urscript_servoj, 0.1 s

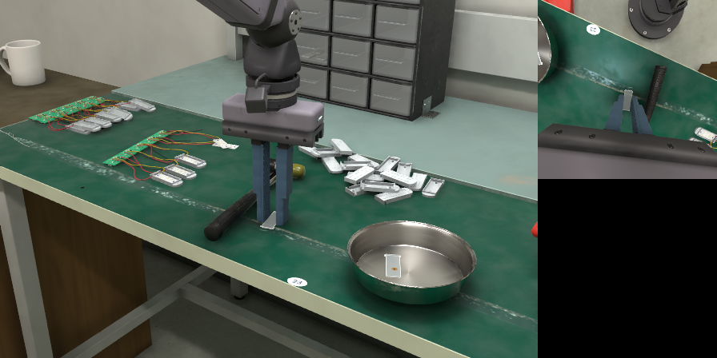R joints -48 80 41 0 59 -11, 443 428 12, 0 -1 -100, -86 51 0, 17. Torso joints 837. Camera 320 -373 443, 13 90 -42, 99 -15 0
servoj([-0.8412, 1.3917, 0.7183, -0.0022, 1.0373, -0.1897])
rq_move(221)
set_torso([0.837])

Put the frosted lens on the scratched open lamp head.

servoj([-0.8416, 1.3708, 0.7371, -0.0028, 1.0402, -0.1889])
rq_move(229)
